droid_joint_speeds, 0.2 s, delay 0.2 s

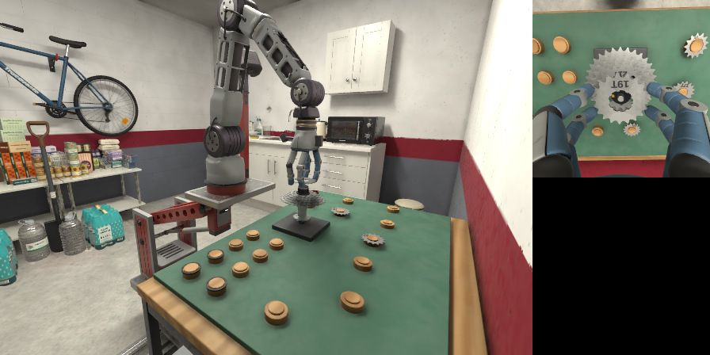R joints 2 6 133 0 40 -92, 653 -14 177, 0 0 -100, 0 100 0, 70, tips 19 -44 147, 18 42 147, -18 42 147, -18 -43 147. Torso joints 391. Camera 994 -657 359, -59 77 -24, 80 61 1

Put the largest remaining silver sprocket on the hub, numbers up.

[0.00, 0.08, 0.04, 0.00, -0.11, 0.00, 0.56, 0.000, 0.000, 0.000, 0.000, 0.000, 0.000, 0.000, 0.000, 0.000, 0.000, 0.000, 0.000, 0.000]
